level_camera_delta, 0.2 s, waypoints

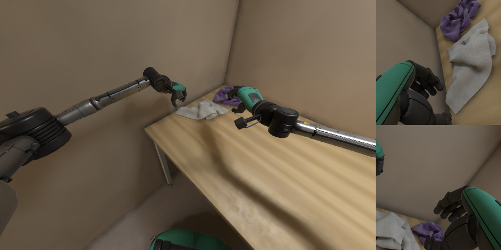R 181 306 436, -15 74 65, -17 -67 72, 44, tips 15 18 124, 21 76 126, 4 76 125, -13 77 121, -27 78 109. L -53 368 539, -5 97 22, -63 14 -76, 36, tips 15 -21 124, 21 -73 125, 4 -73 125, -13 -72 121, -28 -75 109. Base. Head 9 38. Camera 500, -1 70 71, 100 2 0

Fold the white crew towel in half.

R500500500500500500501t500500500i500500500r500500500l500500500 L500503503500500500499t500500500i500500500m500500500r500500500l500500500 B500500500
